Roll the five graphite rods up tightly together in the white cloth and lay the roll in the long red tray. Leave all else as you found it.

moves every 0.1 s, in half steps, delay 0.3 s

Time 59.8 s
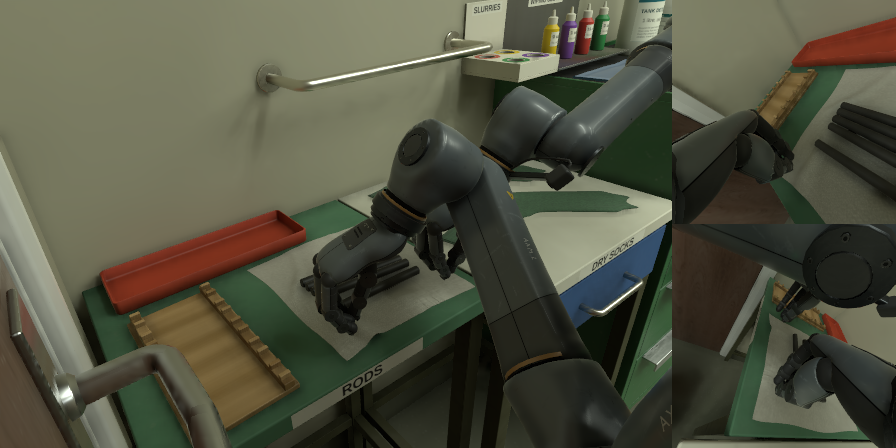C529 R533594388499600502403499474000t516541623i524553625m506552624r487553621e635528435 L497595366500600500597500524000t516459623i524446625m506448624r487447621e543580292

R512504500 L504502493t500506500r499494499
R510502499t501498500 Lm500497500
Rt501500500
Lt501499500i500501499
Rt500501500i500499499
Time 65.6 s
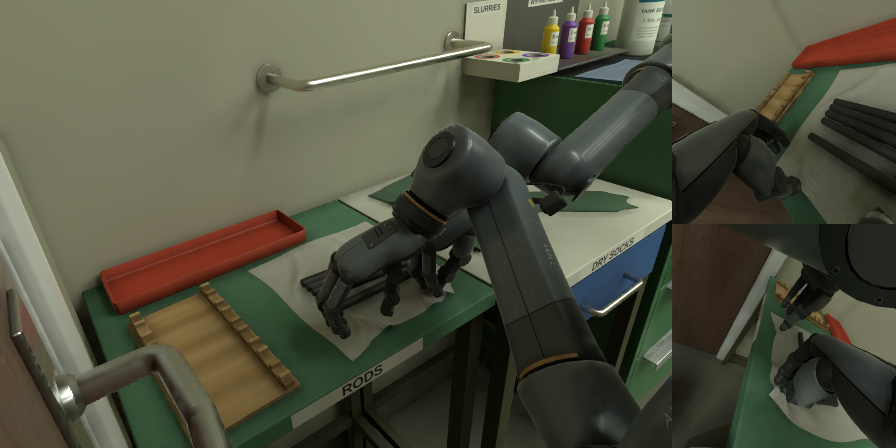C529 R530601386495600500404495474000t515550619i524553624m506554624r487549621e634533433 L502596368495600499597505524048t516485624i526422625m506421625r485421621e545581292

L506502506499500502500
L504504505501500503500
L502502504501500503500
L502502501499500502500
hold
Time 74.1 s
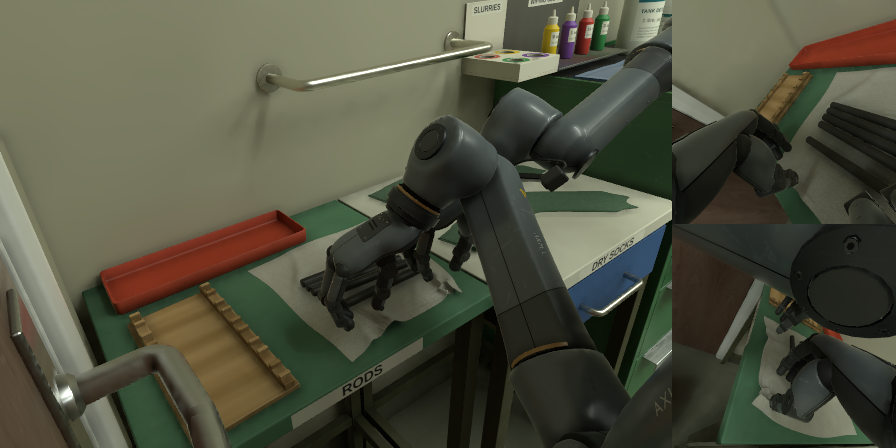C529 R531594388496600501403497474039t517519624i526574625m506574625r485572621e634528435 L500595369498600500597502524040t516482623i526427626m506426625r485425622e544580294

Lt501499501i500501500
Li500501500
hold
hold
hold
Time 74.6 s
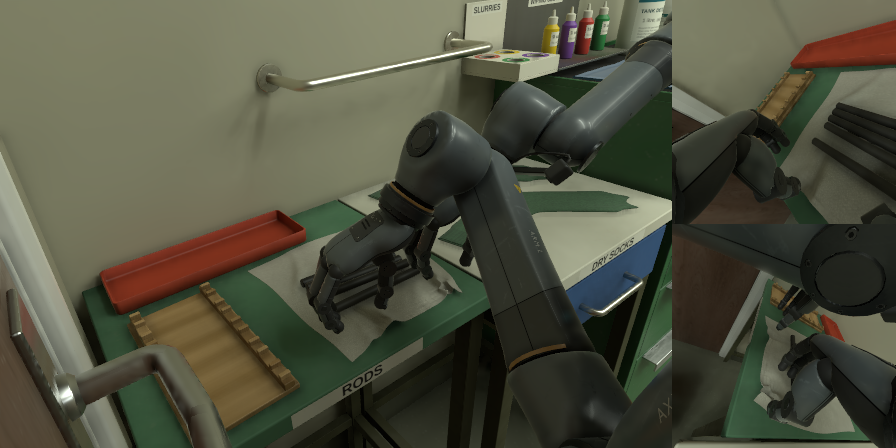C529 R532593388498600502403499474046t517515623i526578625m506578625r485578621e635527436 L499593368500600500597500524047t516485623i526422625m506422625r485422621e544580294

L502512497t500499500i500501500m500501500r500503500
L505526496501500503500t500494499i500504499m500502499
L505530496t500498500i500503500m500503500r500502500
L503526495499500502500t500495499i500504499r500501500
L502520497499500502500t501489498i500506499m500504499
L501518498t500501500i500499500m500501500
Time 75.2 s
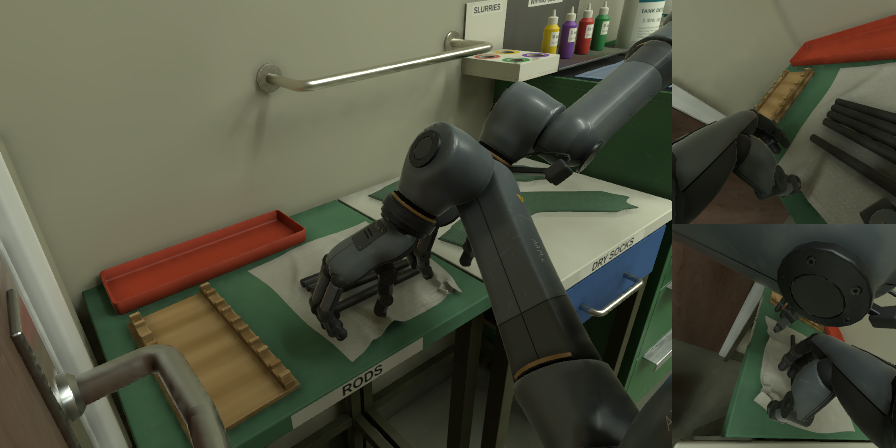C529 R532593388499600502403499474046t517515623i526578625m506578625r485578621e635527436 L500598367499600500597501524041t517481624i526425624m506423624r485424621e545581292

L500516500
L500512500
L500506500
hold
hold
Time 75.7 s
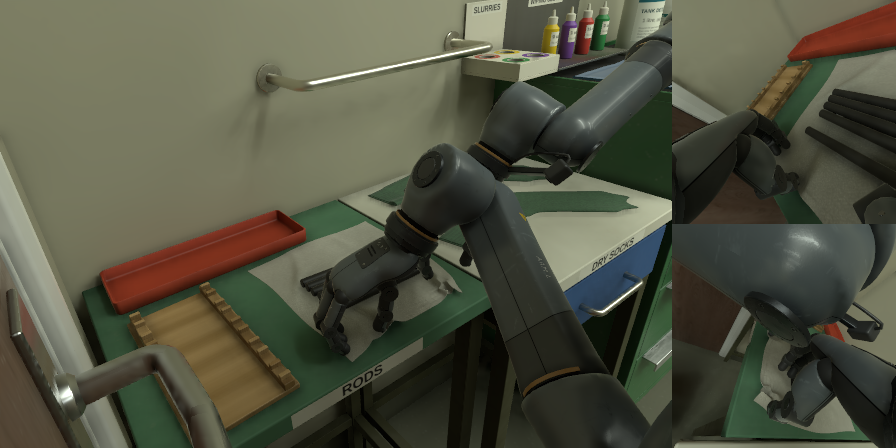C529 R532593388499600502403499474046t517515623i526578625m506578625r485578621e635527436 L500602367498600499597502524038t517480623i526426624m506425625r485424621e546581290

Lt500499500i500501500m500501500r500505500
Lt500494499i500504499m500502499r501506500
Lt501488498i499507499m500504499
L500504500t501487498i499507499m500504499r500503500
Lt502483496i499509499m500506499r500502500
Lt501488497m500505499r500503500
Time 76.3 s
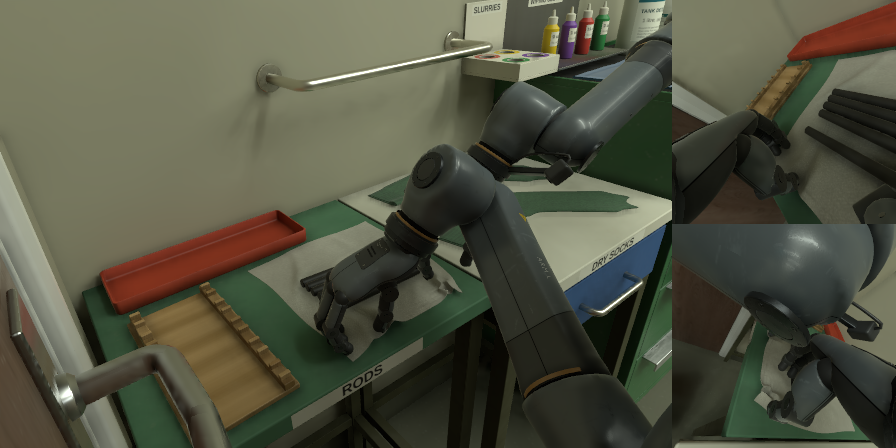C529 R532593388499600502403499474046t517515623i526578625m506578625r485578621e635527436 L500602367498600500597502524035t517478623i526428624m506427624r485429621e546581290

Lt500496500i500504500m500504500r500504500
Lt499502501r500505500
Lt499505502i500499501r500504500
Lt499505502m500501501r500504500
Lt499505502i500498501
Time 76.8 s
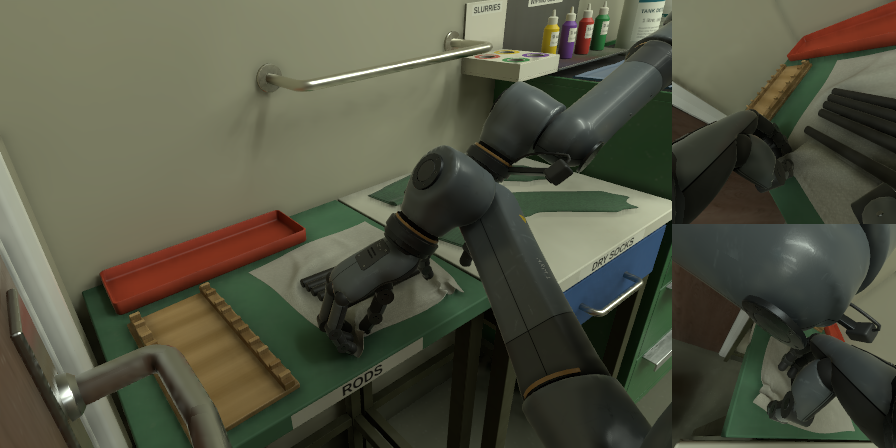C529 R532593388499600502403499474046t517515623i526578625m506578625r485578621e635527436 L500602367498600499597502524010t518462620i525437623m506434623r486435621e546581290

Lr500502500
Lt500503501
Lt500503501m500501500r500501500
hold
Lt500504501m500500501r500498500
Li500498500m500499500r500499500
Lt500495499i500503499m500502499r500501500
Lt501485496i499509498m500504499
Lt502478492i499512496m500507498
Lt503475489i499514495m500508497r500501500
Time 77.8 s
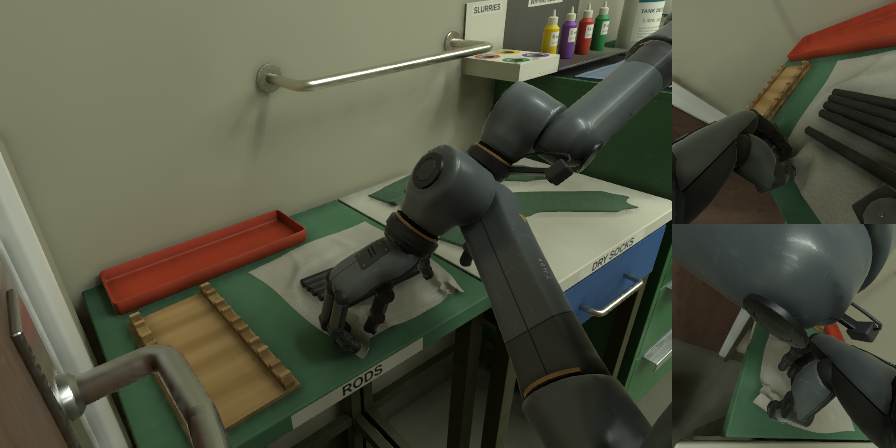C529 R532593388499600502403499474046t517515623i526578625m506578625r485578621e635527436 L500602367498600499597502524016t517468623i525435624m506435624r486438621e546581290

Lt503480490i499513495m500507497r500502500
Lt503479489i499514495m500507497
L500500500t503479489i499515495m500507498r500502500
Lt504478489i499516494m500507498r500502500
Li499516494m500507498r500502500
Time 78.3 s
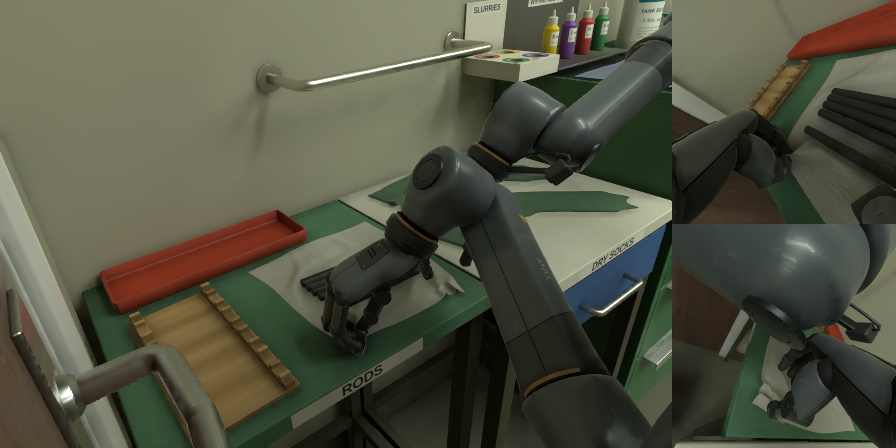C529 R532593388499600502403499474046t517515623i526578625m506578625r485578621e635527436 L500602367498600499597502524000t517455620i525441623m506441622r486441621e546581290

Lt504477488i499517493m500508497r500503500
Li499518493
Lm500509497
Lt504476488r500501500
Lt504476487i498518492r500501500
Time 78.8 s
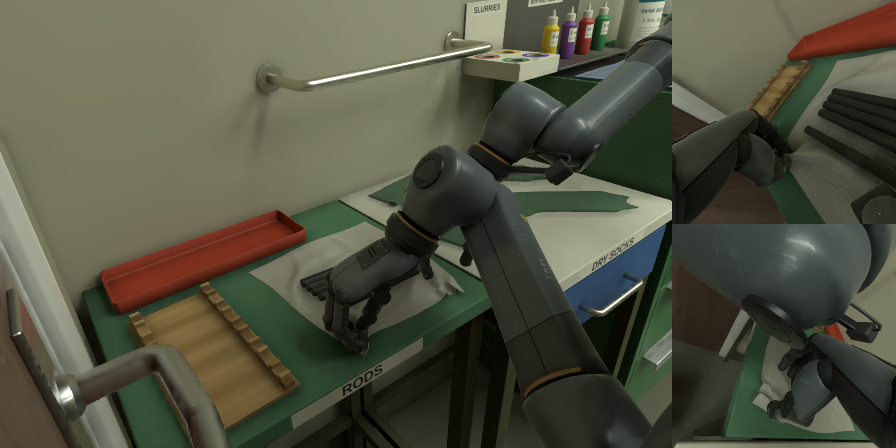C529 R532593388499600502403499474046t517515623i526578625m506578625r485578621e635527436 L500602367498600499597502524000t517455620i525442624m506443623r487445621e546581290

Lt504475487m500509496
Li498519492r500501500
hold
R498506499t500501500m500499500r500496500 Lr500501500
R496520495499500502500t501508499i500496499m500497499
R495528492t500502500i500498500m500497500r500498500
R495528492499500502500t500505500i500497500m500498500r500499500
R496522495t501514498i499492499m500496499
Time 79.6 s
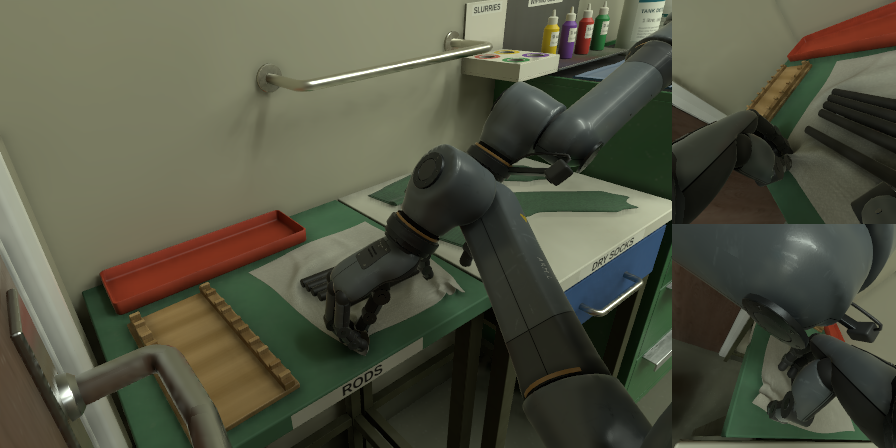C529 R532593388499600502403499474046t517515623i526578625m506577625r485577621e634527435 L500602367498600499597502524000t517455621i525442624m506443624r487447621e546581290

R499520497t500501500i500499500m500499500
R500518500t500496501
R499514502
R500510500
hold
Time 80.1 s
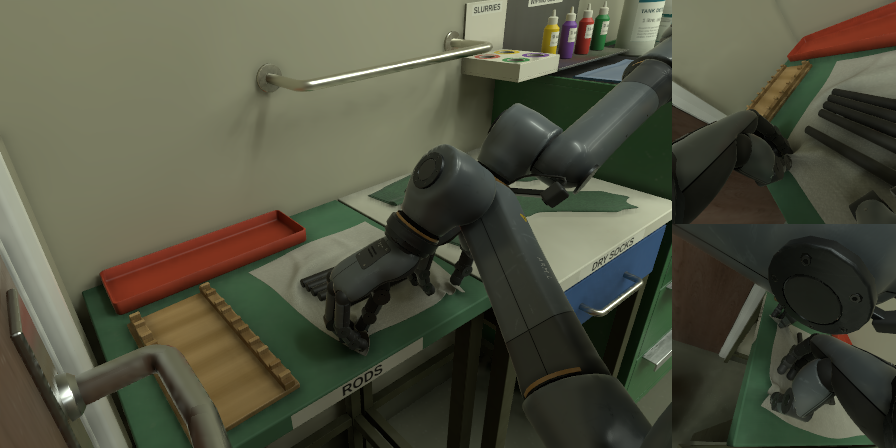C529 R531600387497600501403498474028t517527622i526571624m506573624r485575621e634532434 L500602367498600499597502524000t517455621i525442624m506443624r487447621e546581290

R502506501500500500500t500498500
hold
Rt500497500
Rt500500501r500496500
R499506502t500506500i500497500m500498500r501494500
R497506501t501516497i499492499m500495499
Rt502527492i499485497m500492498r500497500
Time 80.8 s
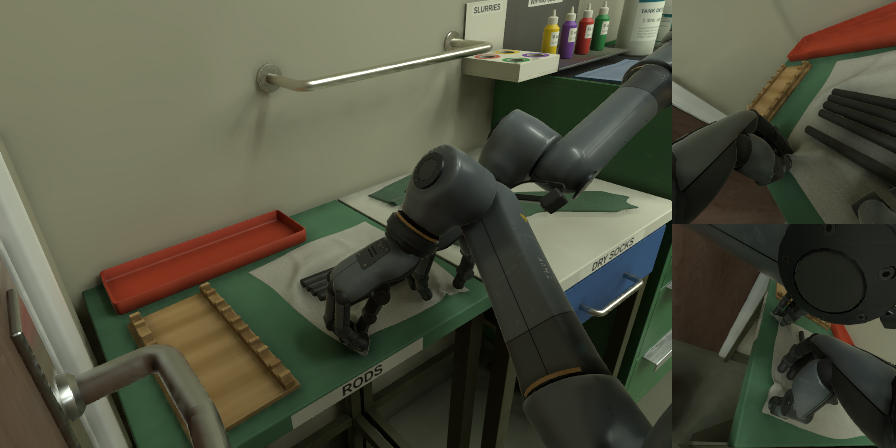C529 R531601387497600501403498474036t517521623i526574624m506574625r485574621e634533433 L500602367498600500597502524000t517455621i525442624m506443624r487447621e546581290

R497506501i499487497m500492498r500497500
R497504501t501511497m500494499r500496500
Rt500500501i500495499m500496500r500495500
Rt499494504i500499501r500495500
Rt499492504i500500501m500500501r500496500
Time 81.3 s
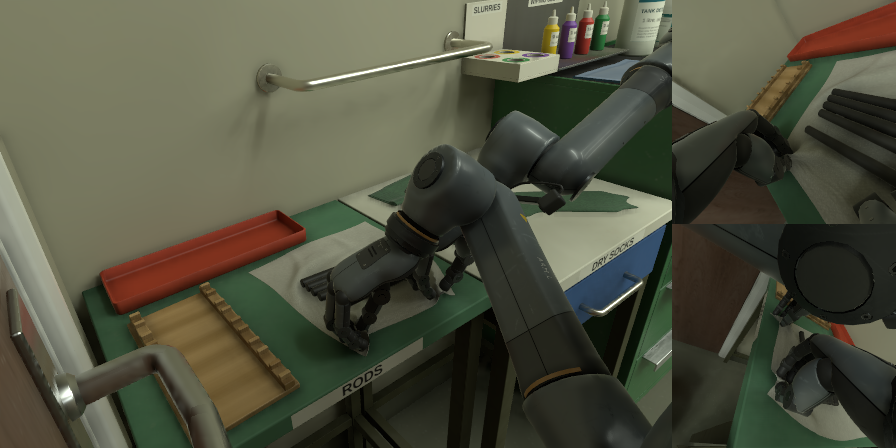C529 R530601387497600501403497474004t518544618i525564623m506566623r486568621e633533433 L500602367498600500597502524000t517455621i525442624m506443624r487447621e546581290

Rt499492503m500500501r500496500
Ri500501501r500497500
Rt500496502
Rt500496502i500502501
Rr500499500
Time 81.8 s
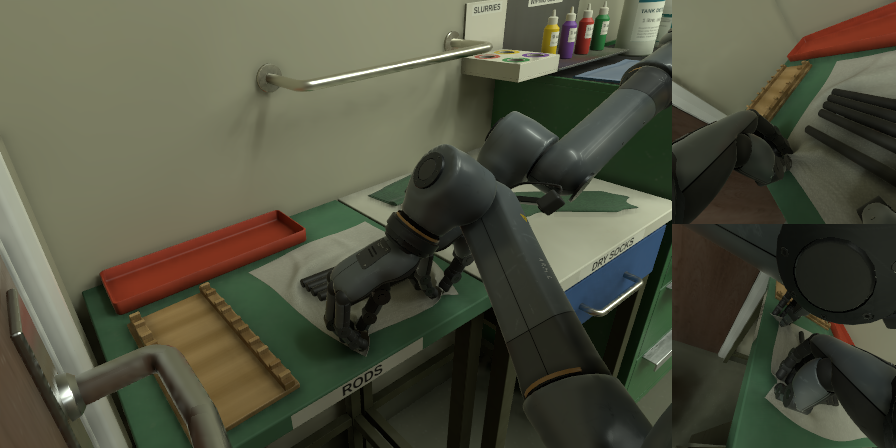C529 R530601387497600501403497474007t517538621i525561623m506563624r486560621e633533433 L500602367498600500597502524000t517455621i525442624m506443624r487447621e546581290

Rr500498500
Rt500496501r500499500
Rt500495501m500500501r500502500
Rt499493501i500502501m500502501r499506500
Rt499493501r499507500
Rt499493501i500502500m500502500
Rt500494501i500503500
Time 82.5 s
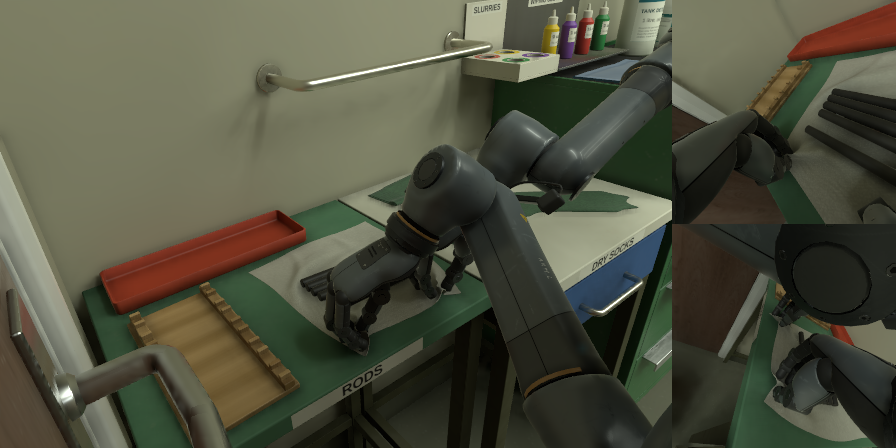C529 R530601387497600501403497474011t517536622i525563624m506563624r486559621e633533433 L500602367498600500597502524000t517455621i525442624m506443624r487447621e546581290

Rt500499501i500499500m500499500r500496500
R499506502t501507499i500495499m500497499r501493500
Rt502515495i499490497m500495498
Rt502520493i499489497m500494498
Rt501512496i499493498
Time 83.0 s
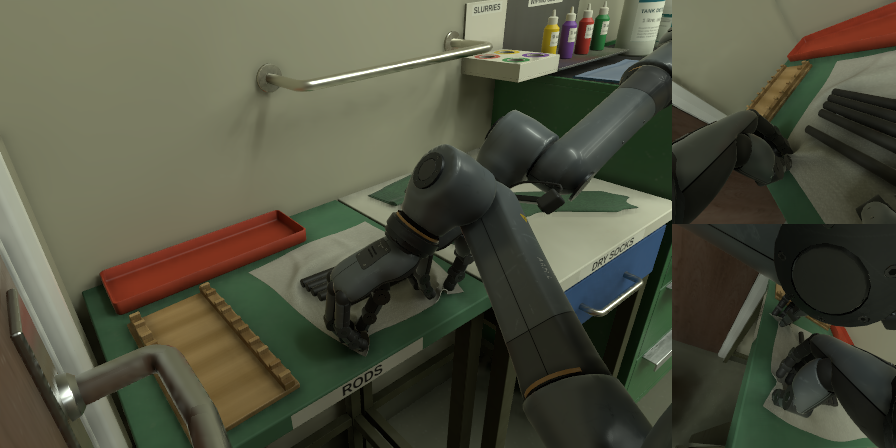C529 R530601387497600501403498474014t517533623i525562624m506564624r486561621e633533433 L500602367498600500597502524000t517455621i525442624m506443624r487447621e546581290

Rt500505499i500496499m500498500r500499500
Rt501512495i499491497m500496499r500498500
Rt502515493i499489496m500495498
R499502502t503521489i499485494m500493497r500498500
Rt503522488i499484493m500492497
Rt503523488i499483493r500499500
Rr500499500
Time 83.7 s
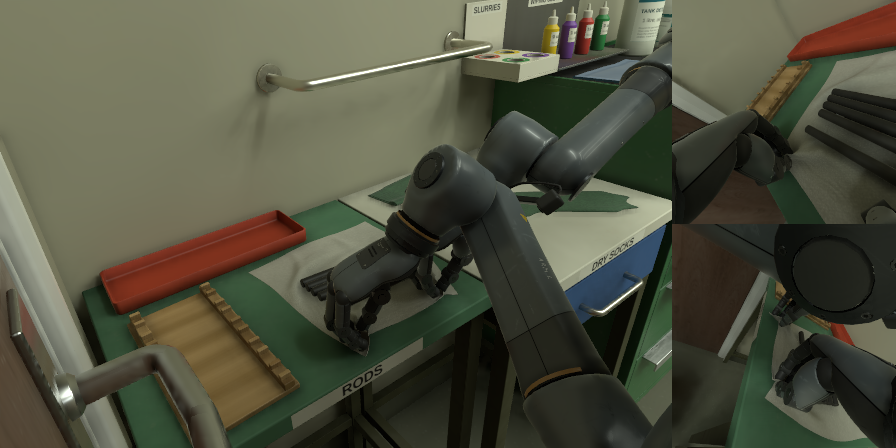C529 R530601387497600501403497474000t518544620i525558623m506558623r487556621e633533433 L500602367498600500597502524000t517455621i525442624m506443624r487447621e546581290

Ri499482493m500493497r500499500
Rt503523488r500498500
Ri498481493m500492497
Rt504523488i498481492
Rr500499500
Ri498481492m500492497r500499500
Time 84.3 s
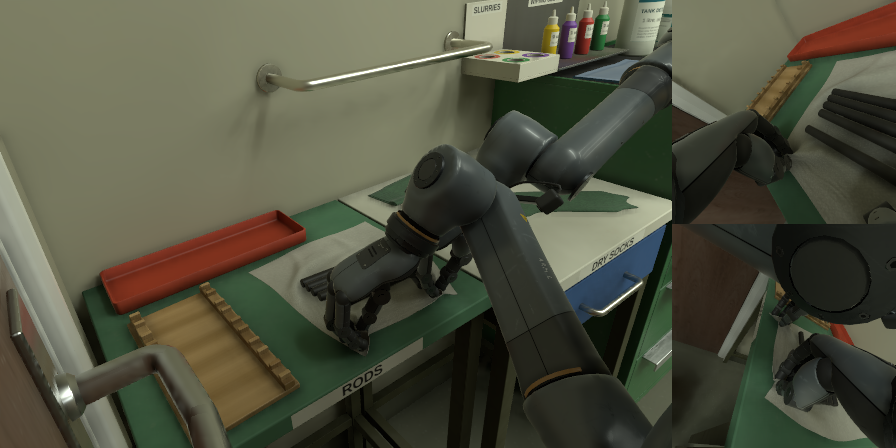C529 R530601387497600501403497474000t517546620i525558624m506556623r487555621e633533433 L500602367498600500597502524000t517455621i525442624m506443624r487447621e546581290

Rt504524487
R500500500r500499500 L499498502
R499492502i498480491m500492496 L499492502
R497484501t504525487r500499500 L497482505
R496478502 L498478508
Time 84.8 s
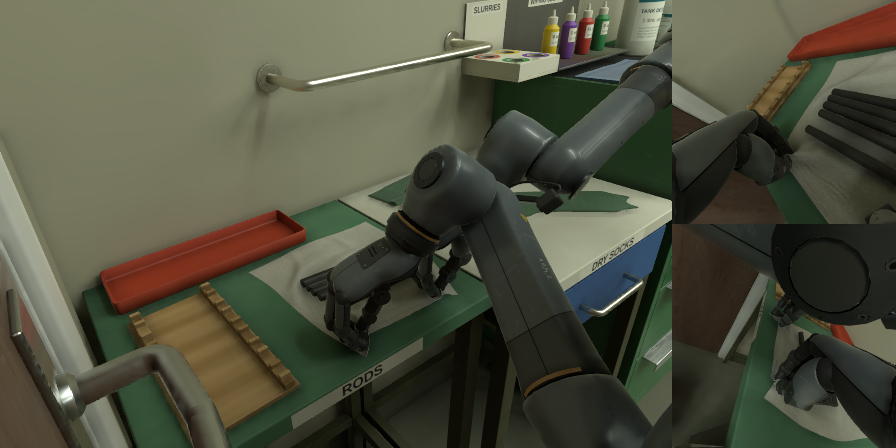C529 R529601387497600501403497474000t517545620i524557624m506555624r487553621e633533433 L500602367498600499597502524000t517455621i525442624m506443624r487447621e546581290

R494474506 L496476510m500510496e486496515
R491474511i498479491 L492474514
R487474518m500491496 L489474519t504474486
R486478522r500499500 L487478520i498520492m500510495r500501500
R485482524t505525486 L485482521
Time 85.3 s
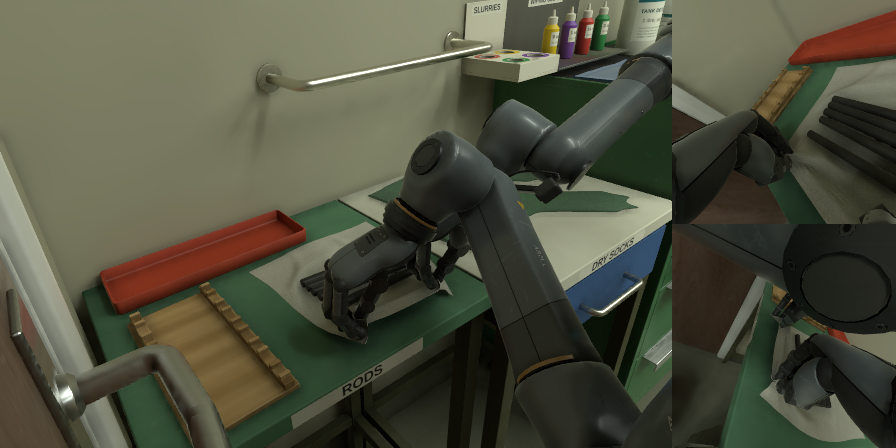C529 R528596388497600501403497474000t517546620i524558624m506555624r487552621e632530435 L499597369498600499597502524000t517455621i525442624m506443624r487447621e544580294

R484484523e491478506 L483486525
R485488521e494480506 L485490521i498520491
R492496514e496490502 L491494511
L498498503
hold
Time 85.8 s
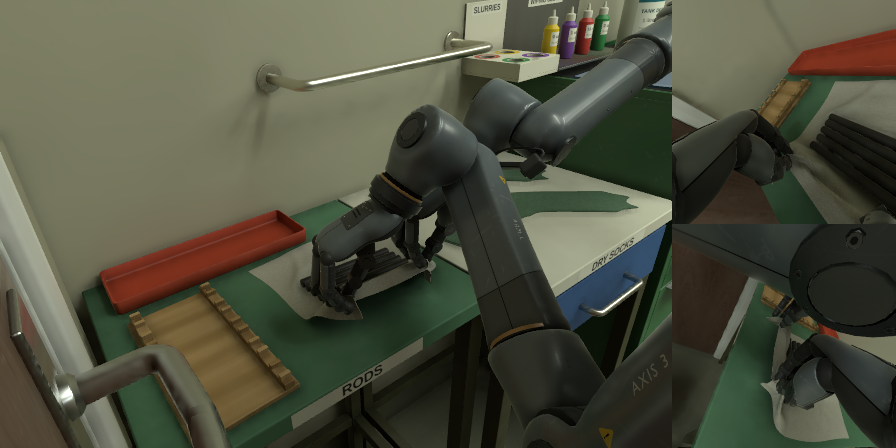C529 R524591394497600501403498474000t517546621i524557625m506555624r487551621e630524436 L495592375498600499597502524000t517455621i524442625m506443624r487448621e541579301

hold
hold
R484500526 L483500525
R468500548 L466500547
R464504555 L462504554
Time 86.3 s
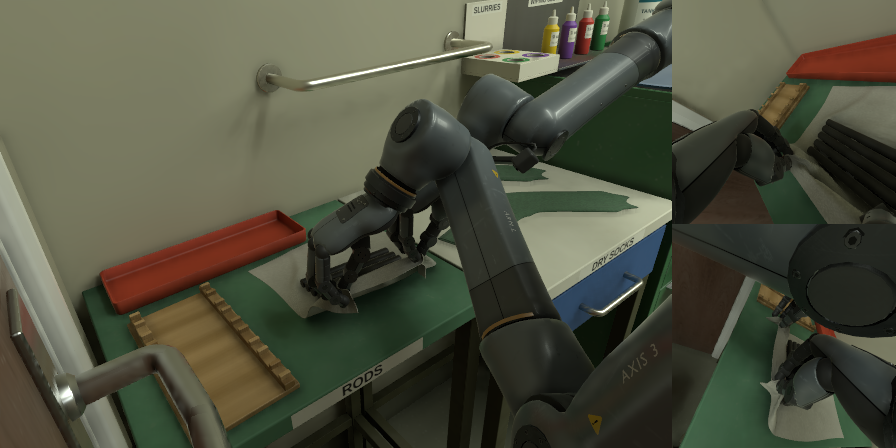C529 R524591395497600501403498474000t517546621i524557625m506555624r487551621e630524436 L495592376498600499597502524000t517455621i524442625m506443624r487448621e540578302

R468510548 L466512547
R475512541 L472512539
R478512536 L476512535
R479512534 L478510531
R480510532e484492500 L478510531
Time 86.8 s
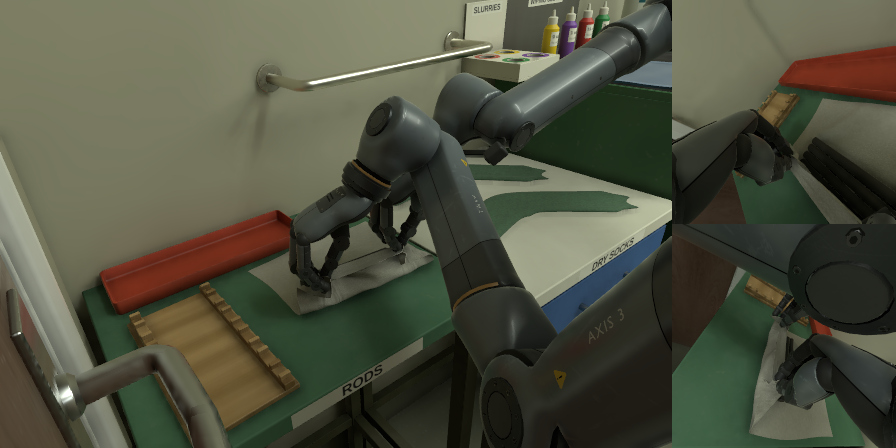C529 R517592405497600501403498474000t517546621i524557625m506555624r487551621e625522436 L487593386499600499597502524000t517455621i524442625m506443624r487448621e536575311

R481508531 L480508530
R482506529 L482506526
R484504526 L482504522
R485504524 L484504523e485484517
R486504522 L484504523
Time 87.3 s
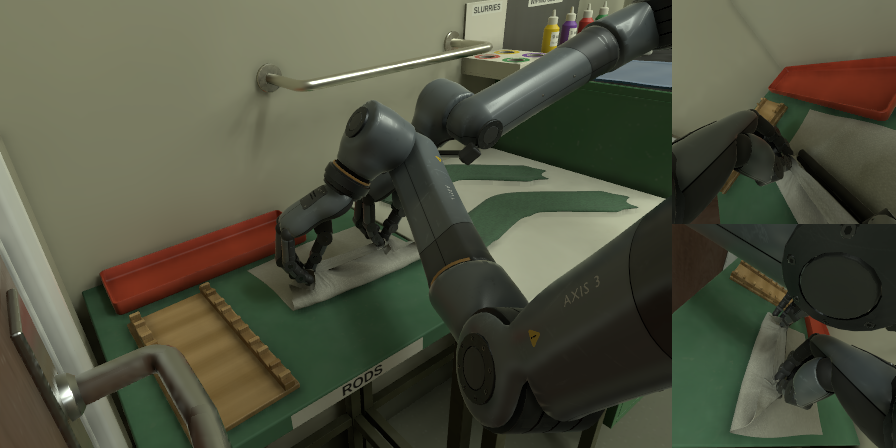C529 R510595415497600501403498474000t517546621i524557625m506555624r487551621e619521436 L481596396499600499597502524000t517455621i524442625m506443624r487448621e533570319

R486504522 L483502520
R487502520 L486502519
R490500520 L488502516
R494500513 L492500509
hold
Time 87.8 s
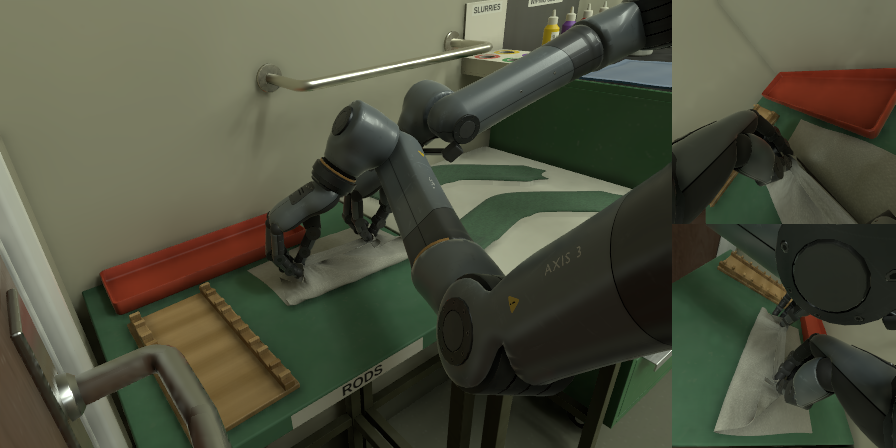C529 R507596420497600501403498474000t517546621i524557625m506555624r487551621e616520435 L477597401498600499597502524000t517455621i524442625m506443624r487448621e530567323

L500498500
hold
hold
L498500499
hold
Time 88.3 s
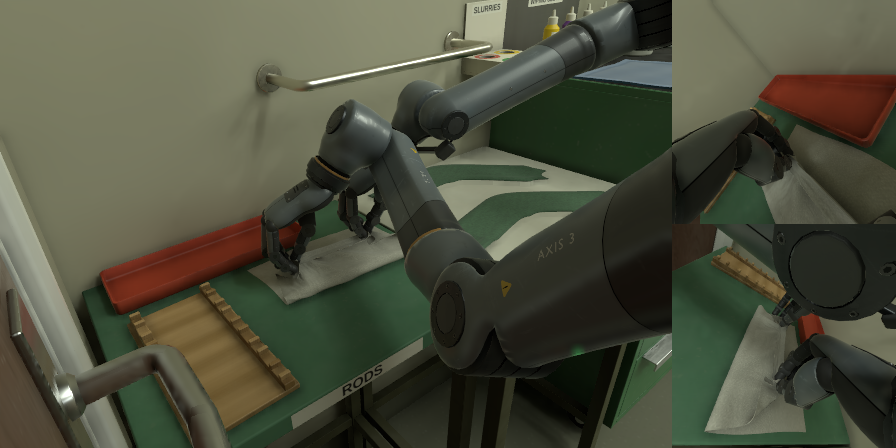C529 R505596423497600501403497474000t517546621i524557625m506555624r487551621e615520435 L475597404499600500597501524000t517455621i524442625m506443624r487448621e529565325

R503500502t503517492i499484494m500494497r500502500 L495500497t503481492i499515494m500507497r500499500
R506500506t501502499i499494497m500499499r500506500 L493500496t501497499i500506498m500502499r500495500
R507500507t500486503i501505500m500508501r499511500 L491500495t500513502i500495500m500494500r499492499
R509500508500500500500t500489503i500501500m500504501r499506500 L490498494t500510502i500498500m500498500r499494500
R507498507t500483503i501507500m500508501r499508500 L490498496t500515502i501491501m500492501r499492500
R506494506t500488501i501508500m500508500r499509500 L492496498t500511501i501491500m500492500r499490500
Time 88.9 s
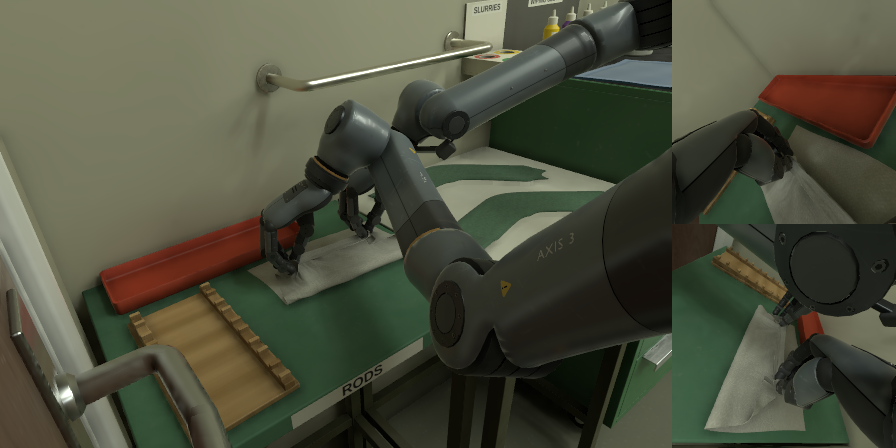C529 R505596424497600501403497474000t517545621i525558625m506556624r487554621e615520435 L474597403499600500597501524000t517458622i524444624m506443624r487445621e529565325

R504480505t500492500 L491482499r499492500
R501466505t500500499i500501500m500501500r500501500 L493468500t500499500i500499500m500499500r500499500
R500470507t500497500i500503500m500503500r500503500 L495468501t500503500i500497500m500496500r500497500
R502482508t500496500i500504500m500504500r500504500 L497480501500502500500t500509500i501492500m500491500r499491500
R498492511 L503490499500508500500t500515500i501486500m500486500r499488500
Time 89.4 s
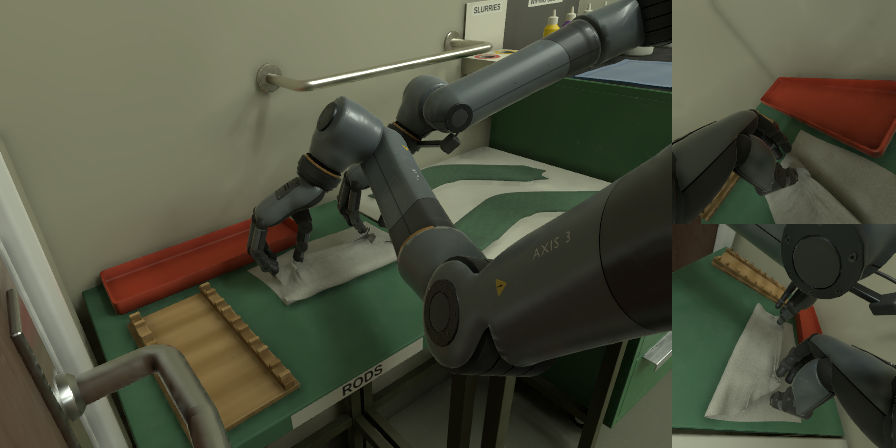C529 R507593426497600501403497474024t517526624i525567625m506567625r486567621e617518436 L472594403498600500597502524025t517474624i525433624m506433624r486433621e527564326

R497498512502500501500 L508496498500514500500t500517500i502483500m500483500r499486501
R498500515 L514500497500520500500t500518500i502482500m500483500r499484500
R497500520503500502500e497492501 L516500496501526498500t500518500i502484500m500483500r498483500
R495502520506500501500 L518498494501530498500i501489500r499486499e485514463
R494502522506500501500 L518498494499534497500e472508457
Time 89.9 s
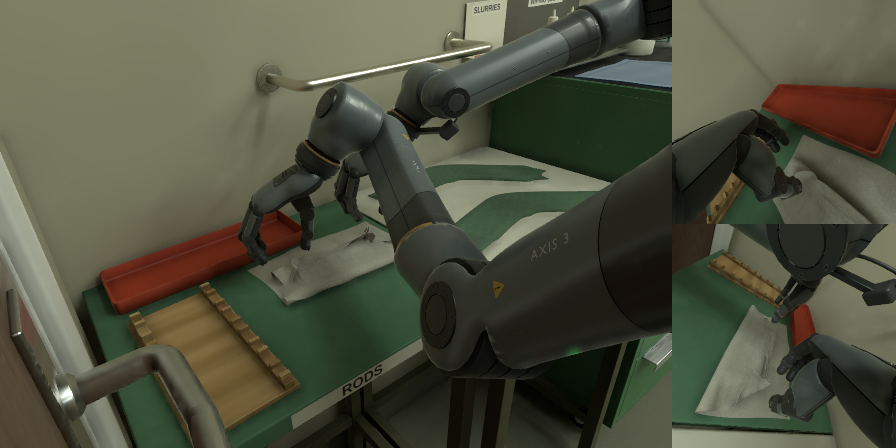C529 R507591429496600502403497474032t517523624i526571625m506571625r485571621e618517436 L473591402498600500599502515063t517492624i527413625m506413625r484416622e527565323

R493504524506500501500 L519500495499536497500e471506456
R492504528505500503500 L521500496501536498500r500499500e480508460
R493506531507500504500 L523500497501534498500e489510465
R494506529508500502500 L522498499500534500500
R496506518 L521500501500532500500
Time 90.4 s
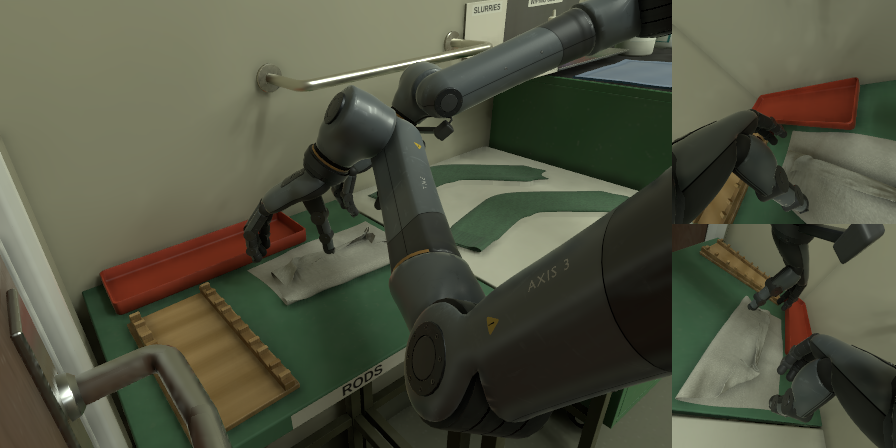C529 R505591436495600507404497474032t517523624i526571625m506571625r485571621e616517436 L478590401500600500599500483086t517505624i528402625m506402625r483402621e522568313

R497500505502500501500 L520500503501532498500
L521502504499532497500
L525504506500532500500
L525504508500532500500
L525504508500534500500
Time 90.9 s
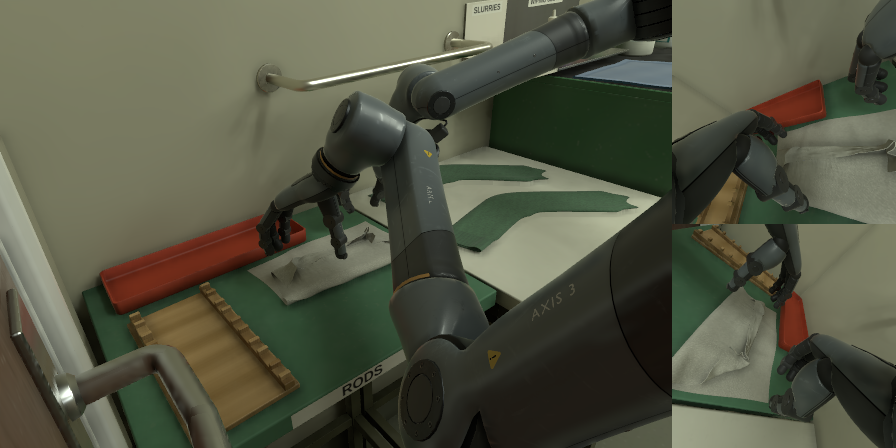C529 R504592440493599511404496474032t517523624i526571625m506571625r485571621e615517435 L483591402500600500590500457086t517505624i528402625m506402625r483402621e521570307

L527506509500534500500
L526506511500534500500
R500500500 L528506512501536498500
L528506512501534498500
L518504509501520498500
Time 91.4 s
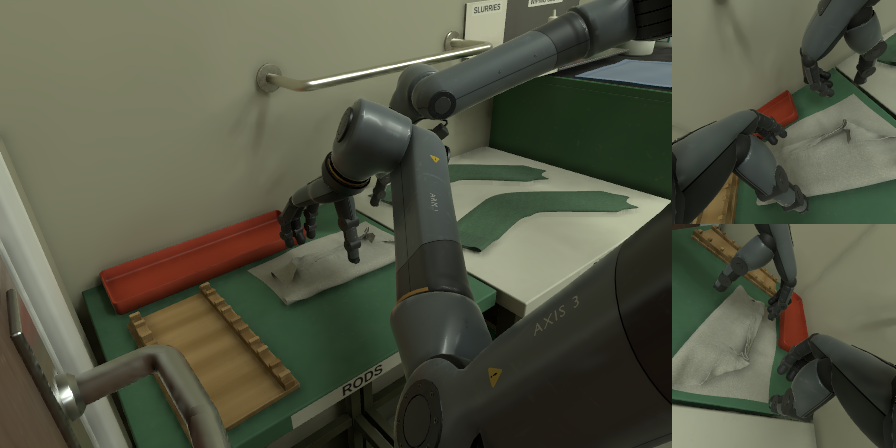C529 R504592440493599511404496474032t517523624i526571625m506571625r485571621e615517435 L490592404499600500572500431086t517505624i528402625m506402625r483402621e519570302

hold
hold
L500500500500500500500
L500504500
L501520498500504500500
L500538496500508500500
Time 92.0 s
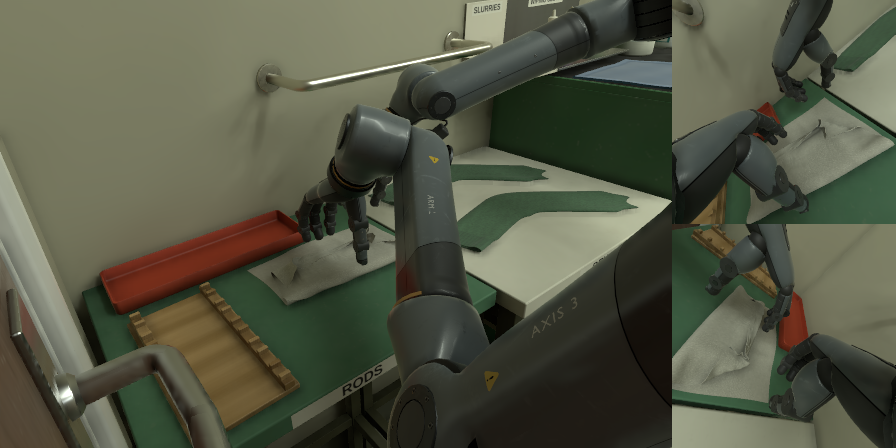C529 R504592440493599511404496474032t517523624i526571625m506571625r485571621e615517435 L495593407500600500558500418086t517505624i528402625m506402625r483402621e518570301

L500538496
L501526498500502500500
L502514501
L502508501
hold
